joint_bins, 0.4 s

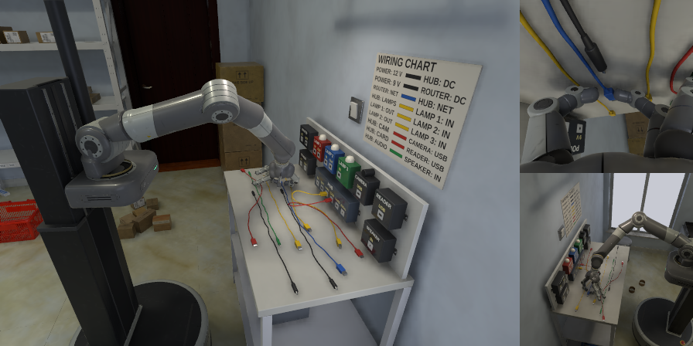R joints 9 68 43 85 -31 30 -145, 660 337 7, 7 50 -86, -96 25 7, 23, tips 0 -24 157, 30 126 155, 0 22 161, -30 125 157. Torso joints 781. Camera 507 -860 671, 4 89 -45, 100 -4 -1

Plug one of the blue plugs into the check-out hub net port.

128 128 128 128 128 128 128 25 128 131 128 128 128 129 128 125 127 128 128 128 128
